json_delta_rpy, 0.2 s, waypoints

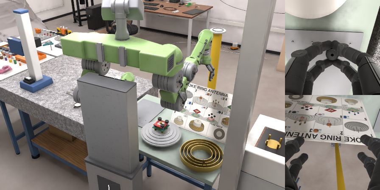R 590 -213 344, 0 0 -100, 0 100 0, 100, tips 18 -58 146, 18 58 147, -18 58 147, -18 -58 147. L 398 211 71, 1 0 -100, 10 100 0, 0, tips 19 4 147, 18 -8 147, -18 -5 147, -18 6 146. Base. Camera -971 -641 1139, 76 41 -50, 47 -88 -2

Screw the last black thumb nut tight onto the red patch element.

{"right": {"position": {"x": -0.1, "y": -0.3, "z": 0.0}, "rotation": {"roll": 0.0, "pitch": -0.1, "yaw": 0.0}, "grip": 0.80, "thumb": {"thumb_x": 0.0, "thumb_y": -0.2, "thumb_z": 0.7}, "index": {"index_x": 0.0, "index_y": 0.4, "index_z": -0.1}, "middle": {"middle_x": 0.0, "middle_y": 0.4, "middle_z": -0.1}, "ring": {"ring_x": 0.0, "ring_y": 0.3, "ring_z": -0.1}}, "left": {"position": {"x": 0.7, "y": -25.5, "z": 27.5}, "rotation": {"roll": 0.0, "pitch": 0.1, "yaw": 20.5}, "thumb": {"thumb_x": -0.1, "thumb_y": -7.2, "thumb_z": -3.5}, "index": {"index_x": 0.0, "index_y": 10.5, "index_z": -4.3}, "middle": {"middle_x": 0.0, "middle_y": 10.7, "middle_z": -5.2}, "ring": {"ring_x": 0.0, "ring_y": -9.9, "ring_z": -4.2}}, "base": {"forward": 0.0, "left": -0.2, "turn_left": 0.0}}
